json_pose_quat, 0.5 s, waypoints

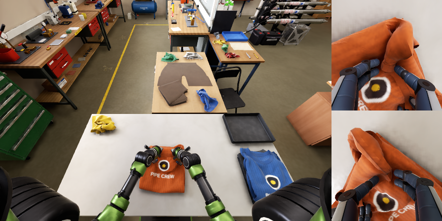R 399 -74 46, 13 9 -99, -78 -60 -16, 32, tips 0 -25 146, 12 24 147, -12 23 147. L 415 58 35, 14 -9 -99, 78 -60 16, 31, tips 0 25 145, 12 -24 147, -12 -24 147. Base. Head 0 52. Camera 107 0 954, 62 0 -78, 0 -100 0
{"right": {"position": [0.399, -0.074, 0.046], "rotation": [0.071, -0.894, 0.440, -0.038], "gripper": 0.032, "thumb": [0.000, -0.025, 0.146], "index": [0.012, 0.024, 0.147], "middle": [-0.012, 0.023, 0.147]}, "left": {"position": [0.415, 0.058, 0.035], "rotation": [0.069, 0.895, 0.439, 0.044], "gripper": 0.031, "thumb": [0.000, 0.025, 0.145], "index": [0.012, -0.024, 0.147], "middle": [-0.012, -0.024, 0.147]}, "base": [0.000, 0.000, 0.000], "head": [0.001, 0.902]}

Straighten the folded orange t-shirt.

{"right": {"position": [0.399, -0.074, 0.044], "rotation": [0.072, -0.894, 0.440, -0.039], "gripper": 0.025, "thumb": [0.000, -0.020, 0.146], "index": [0.012, 0.019, 0.147], "middle": [-0.012, 0.018, 0.147]}, "left": {"position": [0.414, 0.058, 0.032], "rotation": [0.070, 0.895, 0.439, 0.045], "gripper": 0.025, "thumb": [0.000, 0.020, 0.145], "index": [0.012, -0.019, 0.146], "middle": [-0.012, -0.018, 0.147]}, "head": [0.000, 0.903]}
